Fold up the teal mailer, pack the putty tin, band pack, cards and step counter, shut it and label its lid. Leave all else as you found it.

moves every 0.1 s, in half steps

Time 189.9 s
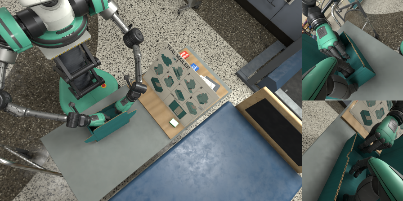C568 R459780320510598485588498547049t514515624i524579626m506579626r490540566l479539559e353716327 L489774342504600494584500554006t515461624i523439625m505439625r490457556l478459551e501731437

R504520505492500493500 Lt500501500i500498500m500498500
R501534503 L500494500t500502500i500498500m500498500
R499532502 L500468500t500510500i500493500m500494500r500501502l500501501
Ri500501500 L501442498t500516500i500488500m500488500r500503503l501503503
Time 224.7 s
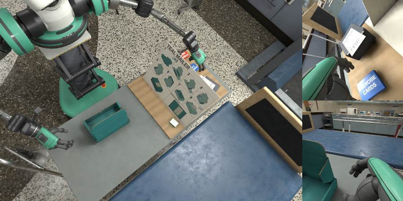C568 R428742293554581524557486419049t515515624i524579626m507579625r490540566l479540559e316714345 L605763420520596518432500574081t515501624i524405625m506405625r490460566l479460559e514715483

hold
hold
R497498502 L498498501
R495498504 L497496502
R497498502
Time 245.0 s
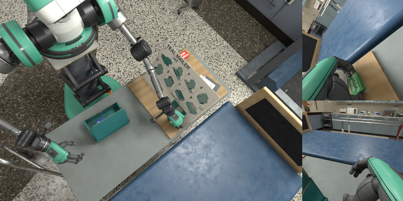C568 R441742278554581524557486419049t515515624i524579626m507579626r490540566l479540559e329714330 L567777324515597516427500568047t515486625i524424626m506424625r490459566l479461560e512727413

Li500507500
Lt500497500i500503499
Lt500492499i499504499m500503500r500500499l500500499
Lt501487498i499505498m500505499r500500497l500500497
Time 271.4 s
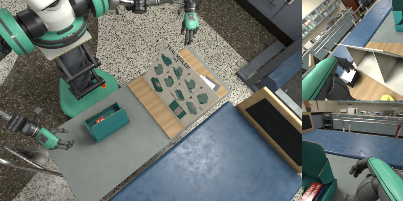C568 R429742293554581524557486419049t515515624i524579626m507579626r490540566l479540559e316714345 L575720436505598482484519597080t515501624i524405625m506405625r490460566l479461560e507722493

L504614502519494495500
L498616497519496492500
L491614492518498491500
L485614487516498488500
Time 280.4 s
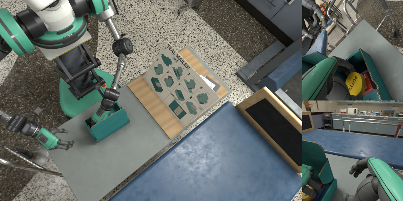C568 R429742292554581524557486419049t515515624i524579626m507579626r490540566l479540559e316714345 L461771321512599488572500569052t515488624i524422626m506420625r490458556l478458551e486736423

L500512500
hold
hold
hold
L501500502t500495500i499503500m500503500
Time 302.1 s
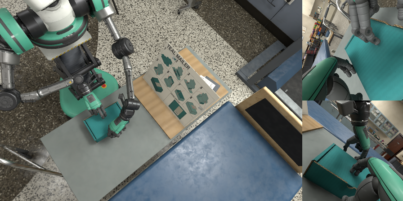C568 R459768334520594472554466423056t515511624i523582625m506583625r490540566l478539559e357731334 L486769306516594471587500549046t515484624i524423625m506423625r490460566l479461560e487723412

R487432480512496496500t500512500i500488500m500488500 L518418496m500505500
R470438458527490486500t500511500i500488500m500488500e423434476 L519398511502496503500t500496500i500505500m500504500e533468507
R452462436540484479500t500510500i500488500m500488500 L521400530504492512500i499502500
R445476426547482476500t500509500i500488500m500488500 L524414540508480527500t500489498i499505499m500505498r500500498l500499498
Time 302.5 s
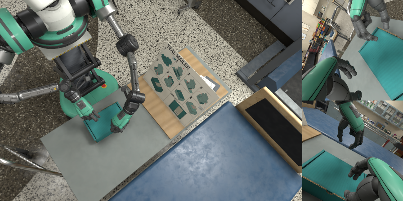C568 R452758325531595495557477421028t515525624i523567625m506568625r490540566l478539559e342718330 L490748310512595473585505553036t515479624i524428625m506428625r490460566l479461560e493717413

R446482428549480475500t500510500i500488500m500488500 L528432542512470539500t500499500i500501500m500501500r500500501l500499500
R454484434543484477500t500510500i500495500m500495500 L525452536511468540500t500493499i500504499m500504499r500500499l500500499
R463486443535488480500t500504500i500496500m500495500 L521464530509472534500t500504501i500498501m500498501r500500501l500500501
R467488447531488484500t500504500 L518472526509476531500
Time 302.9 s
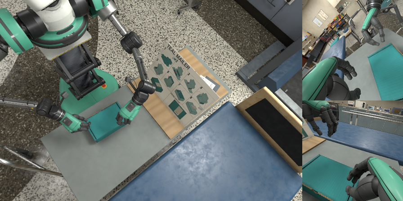C568 R443754313544586527564491424010t515534625i524559626m506559625r490540566l478539559e324702333 L494738318491598480567521571030t515475624i524430625m506430625r490460565l479461559e498719419

R468490452529490485500t500503499i500496499m500497499 L517474525509478528500l500500501
R468492456527492486500t500501500i500499500m500499500 L514474522508480527500
R471494459526490488500t500501500 L514476522507480525500
R476492463523490487500 L513478520506482523500
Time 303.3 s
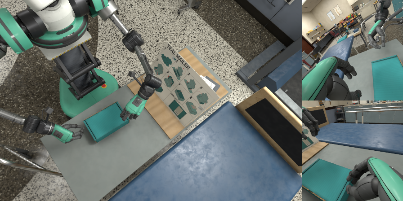C568 R437752304549574545569499427007t515536624i524557626m506557625r490540566l478539559e322698334 L497733323475595483551528581034t515478624i523428626m506428625r490460566l478461560e501721424

R486494478515494491500e500514503 L508486514504488515500
L502496506502496506500
hold
L500498500
hold
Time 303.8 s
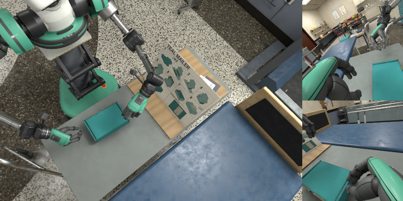C568 R436751303550571550570500429006t515536624i524557626m506557625r490540566l478539559e322700335 L498731324471594483547529583034t515478624i523428626m506428625r490460566l478461560e501722425

hold
hold
R501498502
hold
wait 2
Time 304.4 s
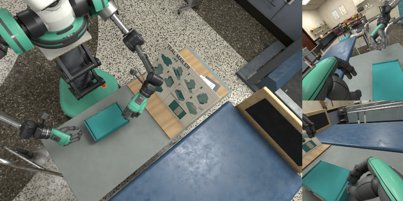C568 R436751303550571550570500429006t515536624i524557626m506557625r490540566l478539559e322700335 L498732324471594483547529583034t515478624i523428626m506428625r490460566l478461560e501722425

L527468532489480499500
L555438564479460499500
L568424581473452498500
R501498504 L567426582473452498500
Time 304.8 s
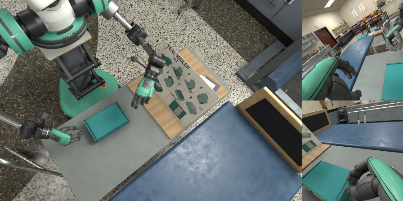C568 R436751303550571550570500429006t515536624i524557626m506557625r490540566l478539559e322700334 L509719336480590462523542588035t515478624i523428626m506428625r490460566l478461560e506728441

L570432580475454497500
L571440579478456497500
L577448579479460496500
L581454581482464494500
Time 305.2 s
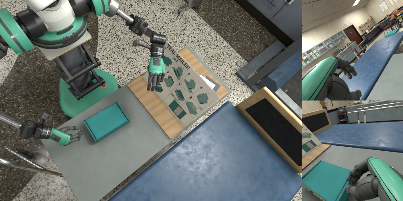C568 R436751303550571550570500429006t515536624i524557626m506557625r490540566l478539559e322700335 L526706353498583444497556583035t515478624i523428626m506428625r490460566l478461560e508731461

L584458582485464494500
L584462579485466494500
L586468578487470493500
L590474577488472494500
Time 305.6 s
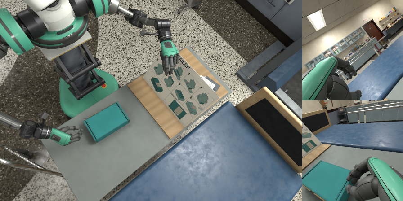C568 R436751303550571550570500429006t515536624i524557626m506557625r490540566l478539559e322700335 L544698370516576436482566573035t515478624i523428626m506428625r490460566l478461560e506732475

L595482576492474496500
L597490576495478496500
L599496575496480498500
L599498572496482498500e497498512
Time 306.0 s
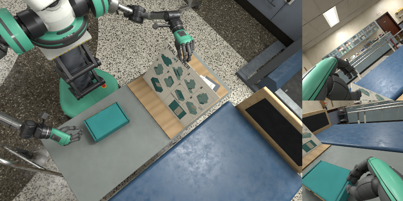C568 R436751303550571550570500429006t515536624i524557626m506557625r490540566l478539559e322700335 L566696386527572436471569566035t515478624i523428626m506428625r490460566l478461560e505731483

L599500572496482498500
L599504572494482499500
L597518569491482502500
L593534564487482503500
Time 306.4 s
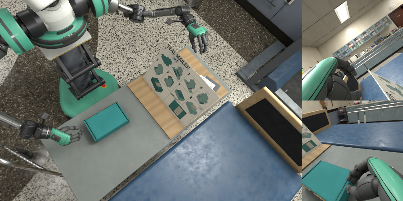C568 R436751303550571550570500429006t515536624i524557626m506557625r490540566l478539559e322700335 L587698401535569436463573558035t515478624i523428626m506428625r490460566l478461560e505730484

L587560556484480505500
L577582547481480508500
L557602531482484509500
L539612515485488507500
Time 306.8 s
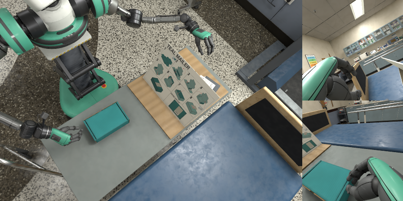C568 R436751303550571550570500429006t515536624i524557626m506557625r490540566l478539559e322700335 L602717410539562432453577543035t515478624i523428626m506428625r490460566l478461560e501736480

L518618496
L501620482
L488618471
L482616464
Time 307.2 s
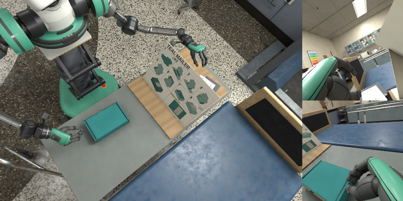C568 R436751303550571550570500429006t515536624i524557626m506557625r490540566l478539559e322700335 L602742405540560431452578540035t515478624i523428626m506428625r490460566l478461560e494744472

L478616462
L479608463
L486566478
L494522492
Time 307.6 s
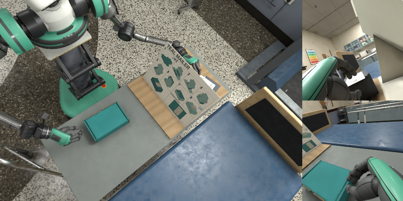C568 R436751303550571550570500429006t515536624i524557626m506557625r490540566l478539559e322700335 L599760399540560431452578540035t515478624i523428626m506428625r490460566l478461560e489748464

hold
hold
L517502492
L534506481
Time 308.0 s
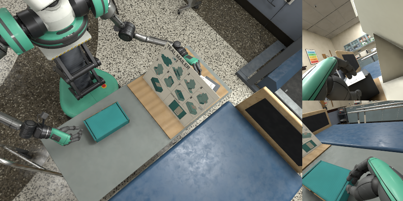C568 R436751303550571549570500429006t515536624i524557626m506557625r490540566l478539559e322700335 L601761398540560431452578540035t515478624i523428626m506428625r490460566l478461560e490748463

L543506477
L540506479
L523500487500500500500
hold
